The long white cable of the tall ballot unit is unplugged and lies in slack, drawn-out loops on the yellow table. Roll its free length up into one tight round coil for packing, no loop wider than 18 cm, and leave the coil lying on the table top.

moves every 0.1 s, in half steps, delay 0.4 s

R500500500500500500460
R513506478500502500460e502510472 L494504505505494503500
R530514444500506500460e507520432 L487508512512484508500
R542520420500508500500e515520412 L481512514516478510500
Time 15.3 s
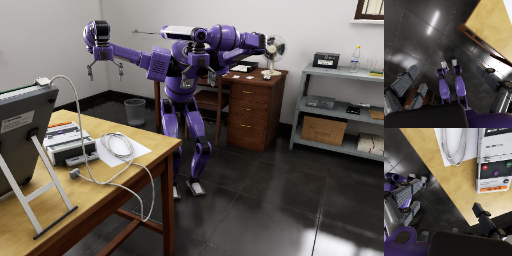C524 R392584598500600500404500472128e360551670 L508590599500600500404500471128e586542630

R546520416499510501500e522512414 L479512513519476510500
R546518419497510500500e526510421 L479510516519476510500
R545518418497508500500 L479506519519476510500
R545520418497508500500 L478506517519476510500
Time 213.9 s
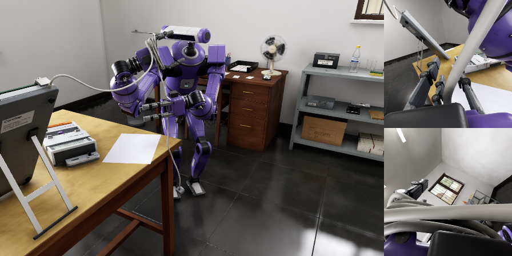C524 R484536549590462520541591488103e422619596 L452600532411507454454495588032e524637632

hold
hold
L514506507503500492468
L528510513508500485500
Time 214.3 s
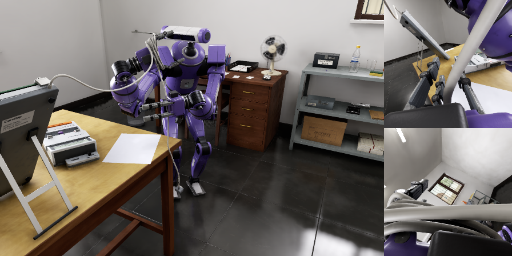C524 R484536549590462520541591488103e422619596 L452600532411506454454495588032e524637632

L536512514510500481500
L535512515510502481500
L533512513510502481500
L530510513510502484500
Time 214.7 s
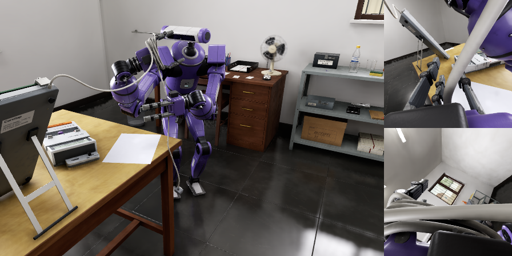C524 R484536549590462520541591489103e422619596 L453601532412509454454495588032e525638632

L521506508506502489500
hold
hold
hold
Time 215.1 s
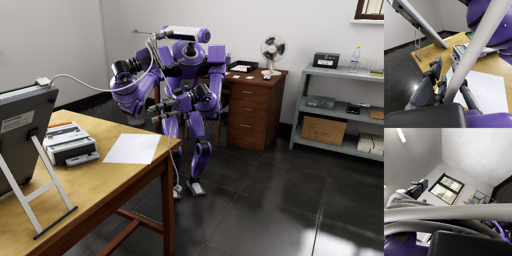C524 R484536549590462520541591488103e422619596 L460604536414525456453495588013e531637630

hold
hold
hold
hold
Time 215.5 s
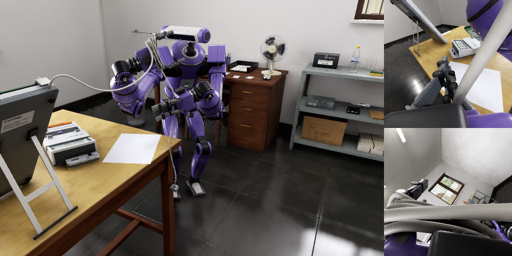C524 R484536549590462520541591489103e422619596 L463605537415530457453495588000e534636629

hold
hold
hold
hold
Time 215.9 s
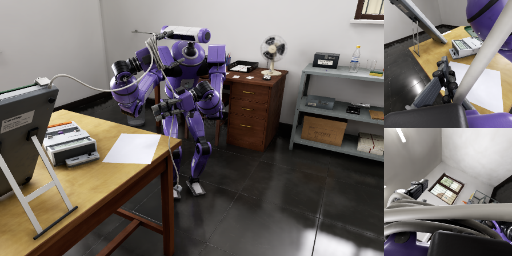C524 R484536549590462520541591489103e422619596 L463604537415530457454495588000e534636629

hold
hold
hold
hold
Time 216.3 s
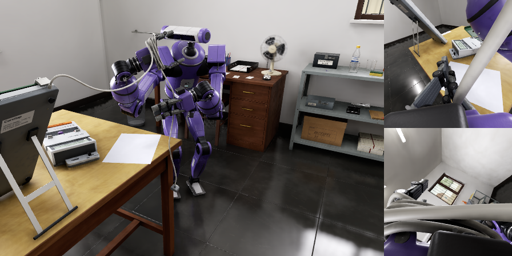C524 R484536549590462520541591489103e422619596 L463604537415530457454495588000e534636629

hold
hold
hold
hold
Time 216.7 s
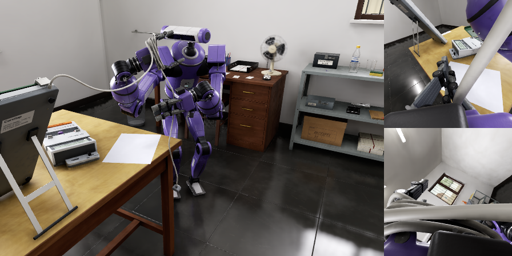C524 R484536549590462520541591488103e422619596 L463604537415530457454495588000e534636629

hold
hold
hold
hold
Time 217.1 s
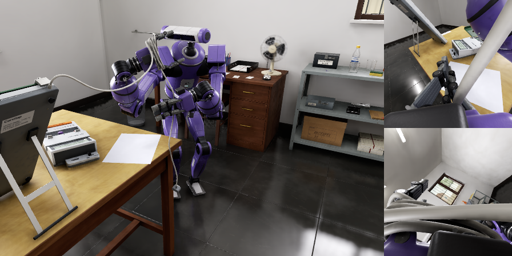C524 R484536549590462520541591488103e422619596 L463604537415530457454495588000e534636629

hold
hold
hold
hold
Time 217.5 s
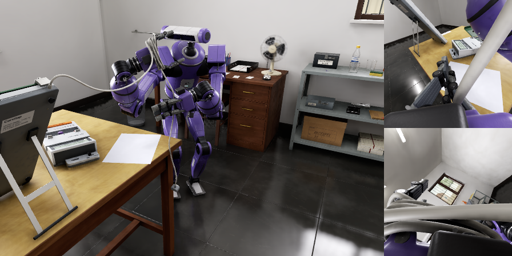C524 R484536549590462520541591488103e422619596 L463604537415530457454495588000e534636629

hold
hold
hold
hold
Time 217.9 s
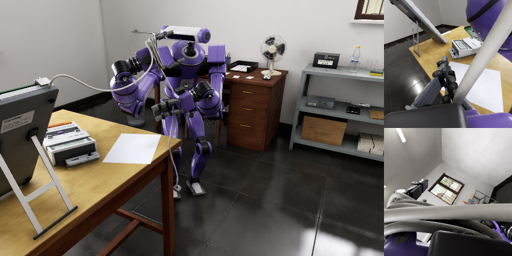C524 R484536549590462520541591488103e422619596 L463604537415530457454495588000e534636629

hold
hold
hold
hold
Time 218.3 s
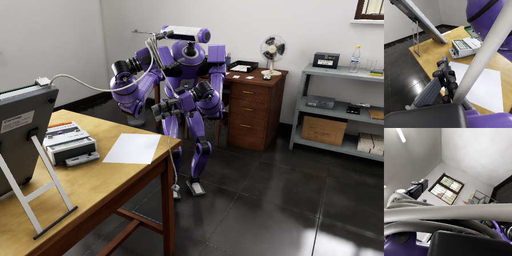C524 R484536549590462520541591489103e422619596 L463604537415530457454495588000e534636629

hold
hold
hold
hold
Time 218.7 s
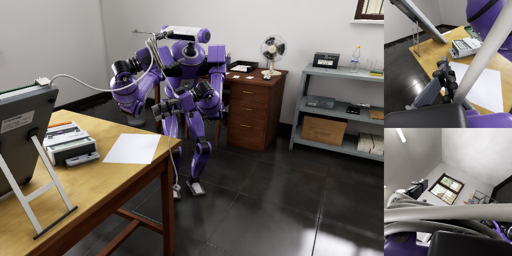C524 R484536549590462520541591488103e422619596 L463604537415530457454495588000e534636629

hold
hold
hold
hold
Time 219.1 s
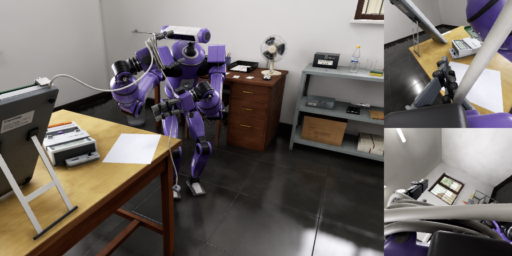C524 R484536549590462520541591488103e422619596 L463604537415530457454495588000e534636629

hold
hold
hold
hold
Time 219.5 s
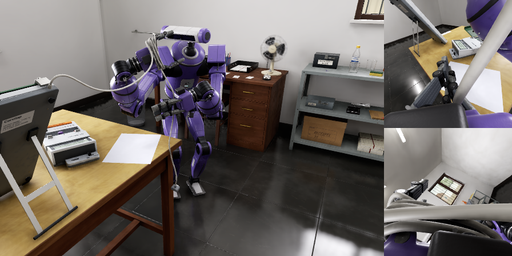C524 R484536549590462520541591489103e422619596 L463604537415530457454495588000e534636629

hold
hold
hold
hold
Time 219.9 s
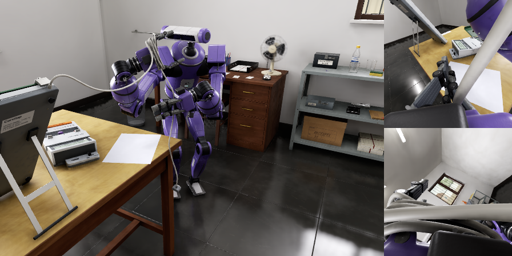C524 R484536549590462520541591489103e422619596 L463604537415530457454495588000e534636629

hold
hold
hold
hold
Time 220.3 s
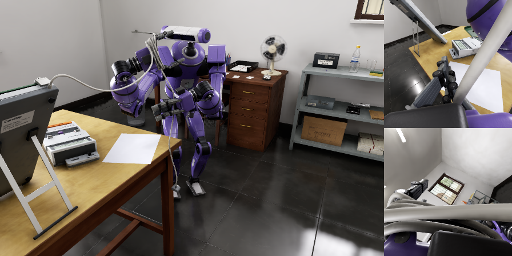C524 R484536549590462520541591489103e422619596 L463604537415530457454495588000e534636629

hold
hold
hold
hold
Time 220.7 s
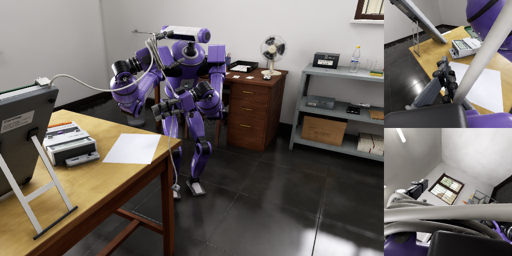C524 R484536549590462520541591488103e422619596 L463604537415530457454495588000e534636629

hold
hold
hold
L500500503
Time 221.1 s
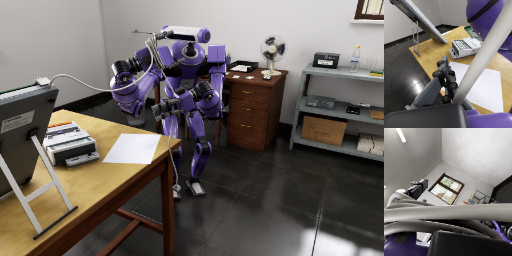C524 R484536549590462520541591488103e422619596 L463604537415530457454495588000e534636629

L499498508
L499498517
L499496520
L499498520
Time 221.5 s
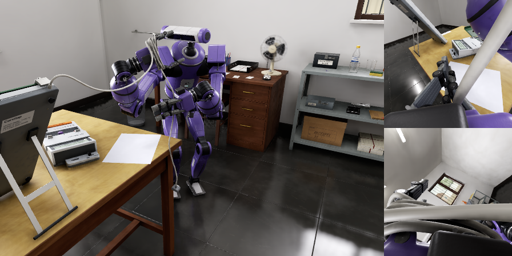C524 R484536549590462520541591488103e422619596 L463604537415530457454495588000e534636629

L499498511
hold
hold
L500500500
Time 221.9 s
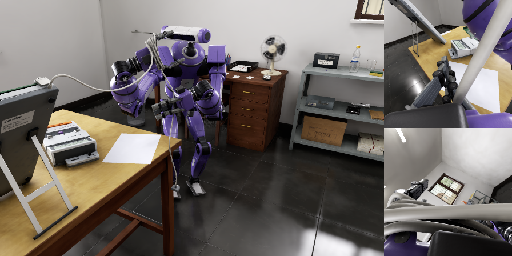C524 R484536549590462520541591489103e422619596 L463604540415530457453495588000e534638630

hold
hold
hold
hold
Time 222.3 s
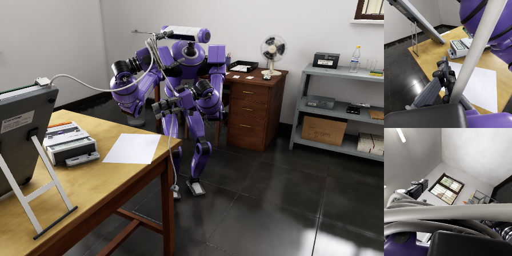C524 R484536549590462520541591489103e422619596 L463604541415530457454495588000e534638631

hold
hold
hold
hold
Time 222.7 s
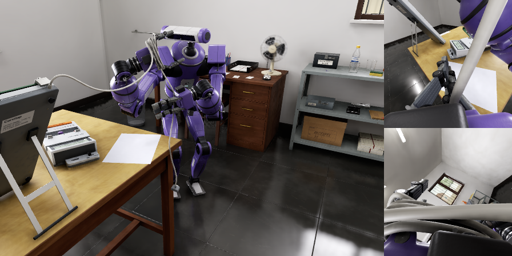C524 R484536549590462520541591489103e422619596 L463604541415530457454495588000e534638631

hold
hold
hold
hold
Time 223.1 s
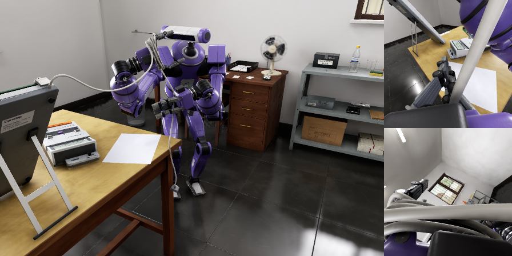C524 R484536549590462520541591489103e422619596 L463604541415530457454495588000e534638631

hold
hold
hold
hold
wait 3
